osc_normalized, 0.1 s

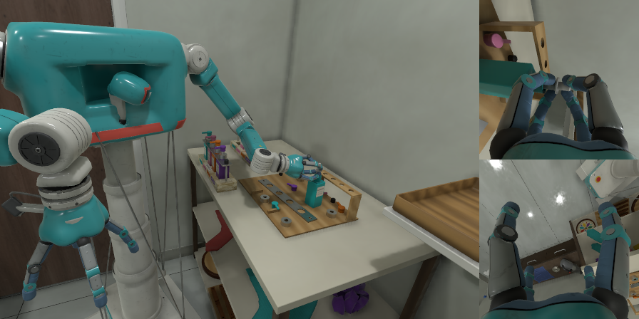R 485 -202 214, 0 0 -100, 0 100 0, 126, tips 0 -73 123, 72 0 123, 0 72 123, -72 0 123. L 430 537 155, 48 86 -20, -55 47 69, 16, tips 0 15 122, 17 0 123, 0 -14 123, -13 0 122. Base. Camera 867 -232 542, -68 62 -40, 66 75 4

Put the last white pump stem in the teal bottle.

[0.000, 0.000, 0.000, 0.000, 0.000, 0.000, -1.00, 0.000, 0.000, 0.000, 0.000, 0.000, 0.000, 0.000, 0.000, 0.000, 0.000, 0.000, 0.000, 0.000, 0.000, 0.000, 0.000, 0.000, 0.000, 0.97, 0.000, 0.010, 0.002, 0.022, -0.006, 0.010, 0.006, -0.022, 0.009, -0.019, -0.006, 0.013, 0.000, 0.000, 0.000]
